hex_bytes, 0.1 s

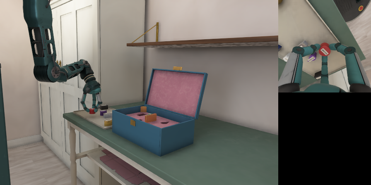R -252 296 1157, 0 100 0, -86 0 51, 30, tips 0 -23 152, 20 12 152, -20 11 152. Base. Camera 349, 0 17 99, 100 -2 0

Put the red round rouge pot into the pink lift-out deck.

83A71B77581A80584AE6C800800800800800800800800800800800800
